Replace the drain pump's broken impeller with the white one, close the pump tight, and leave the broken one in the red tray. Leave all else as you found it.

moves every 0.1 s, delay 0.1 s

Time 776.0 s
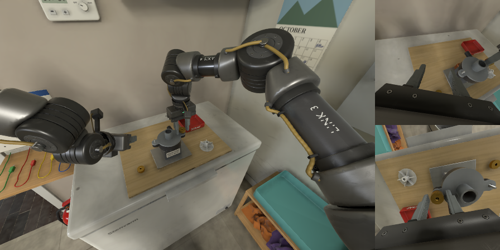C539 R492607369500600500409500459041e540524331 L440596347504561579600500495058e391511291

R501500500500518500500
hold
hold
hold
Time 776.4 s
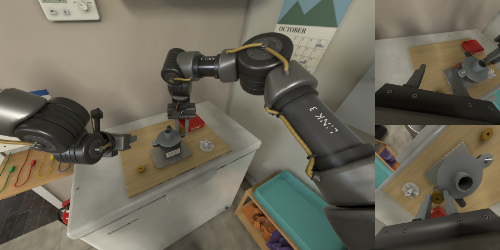C539 R493607369500600500400500494029e540526332 L440596347504561579600500495058e391511291

R500500500500495500500
R500500500500475500500
R500500500500453500500e498488495
R500499500500440500500
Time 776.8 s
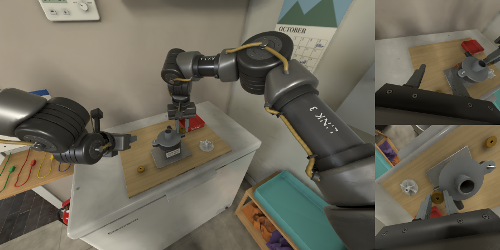C539 R493607369500600500404500473029e540525331 L440596347504561579600500495058e390511291

R500499500500437500500
R500499500500436500500
R500499500500436500500
R500499500500436500500e498494497
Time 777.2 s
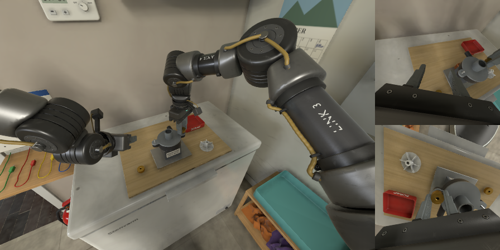C539 R493607369500600500458500409029e539520329 L440596347504561579600500495058e391511291

R500498500500437500500e499498499
R500498500500436500500e499499499
R500498500500436500500e499498499
R500498500500436500500e499498499
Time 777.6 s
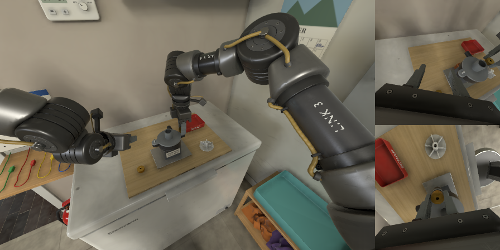C539 R493606369500600500542500409029e539518328 L440596347504561579600500495058e390511290

R500498500500437500500e499499500
R500498500500437500500e499500500
R500497500500437500500e499500500
R500497500500435500500e498499499
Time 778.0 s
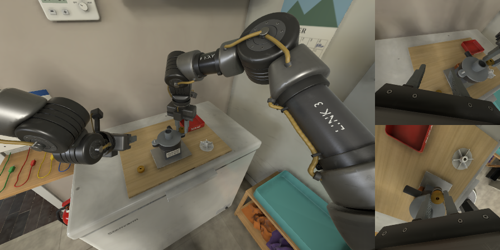C539 R493606369500600500596500474029e539518328 L440596347504561579600500495058e390511290

R500497500500436500500e499499499
R500497500500436500500e499499499
R500497500500436500500e499498499
R500497500501436500500e499497499
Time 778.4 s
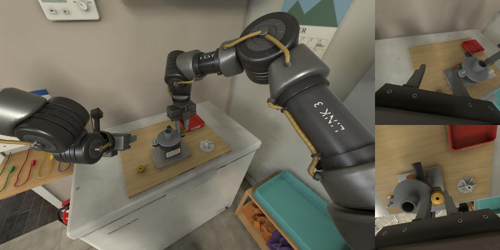C539 R493606369500600500582500557029e539518328 L440596347504561579600500495058e391510290

R500496500501436500500e500497499
R500496500500436500500e500500500
R500496500500436500500e500500500
R500496500500436500500e500498499
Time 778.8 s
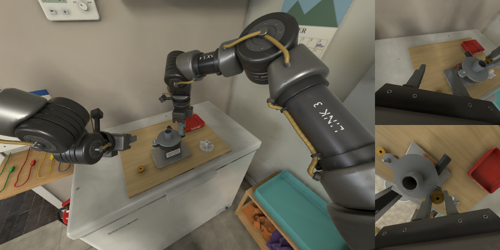C539 R493606369500600500509500600029e539518328 L440596347504562579600500495058e391511290

R500496500500436500500e500497498
R500496500500436500500e499495497
R500495500500440500500
R500497499500460500500
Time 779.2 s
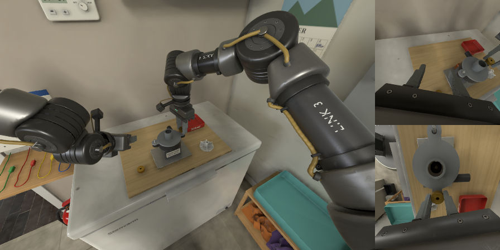C539 R493606369500600500430500571029e538517327 L440596347504561579600500495058e391511290

R500500499500483500500
hold
hold
R500500500500500500500
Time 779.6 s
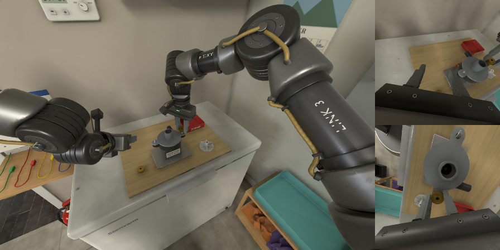C539 R493605369500600500414500551029e538515326 L440596347504561579600500495058e391511291

R500494499
R500485499
R502481502500508500500
R506486507500523500500
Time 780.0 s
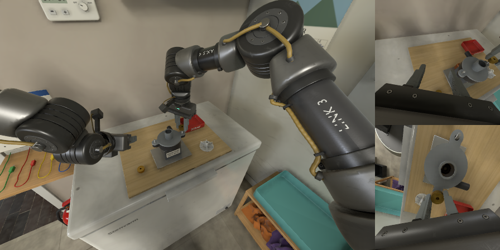C539 R493602369500600500415500552029e538514326 L440596347504561579600500495058e391511291

R510494512500538500500 L500500500
R512499516500548500500
R513501517500553500500
R513501517500554500500
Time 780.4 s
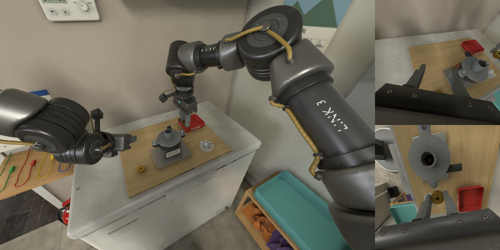C539 R496600374500600500454500589029e539516327 L440596347504561579600500495058e390511291

R513501516500553500500 L506499501501501500500e506497502
R513501517500554500500 L517499503501503500500e512498506
R513502517500554500500e497513504 L531500506501506500500e518501510
R513505516500554500500e496511503 L545501509501509499500e523505515
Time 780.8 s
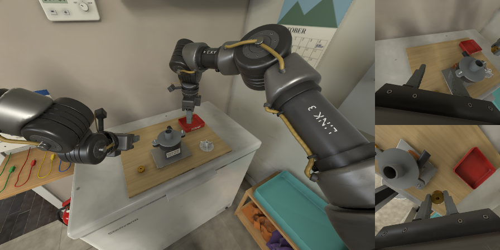C539 R502600381500600500526501597029e539522330 L444596348506561579600500492058e393510292

R511515514501553499500e498515505 L555500511502511499500
R509530511500552499500e501526509 L559499512502512499500
R506545508500546500500e505532511 L555502513503511500500
R503554504500539500500 L548506517503510499500
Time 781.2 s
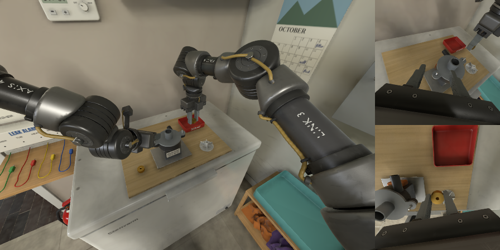C539 R506608386500600500583500556029e538529332 L465596353518559579597500478058e403513298

R500555501501530500500 L536512519502507499500
R499550500501521500500 L521516521
R499540500500512500500 L510518520
R499528500500505500500 L505516517
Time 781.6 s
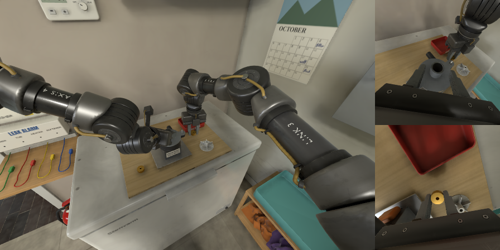C539 R506629387500600500598500521029e540543336 L478601360525557578595500470058e410521304

R500515500500501500519 L503511512500500500460
L501505505500500500460
R500500499 L500501501501500500460
L500499500501500500460
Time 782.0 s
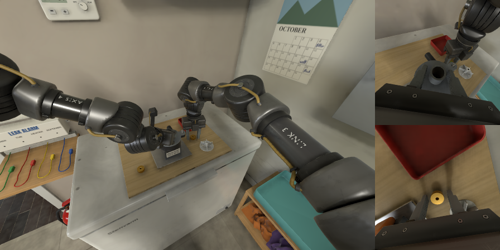C539 R506635387500600500598500519048e539549336 L479605365525557578595500470042e410527307

L500500500500500500465
hold
hold
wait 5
R500489500 L500491499
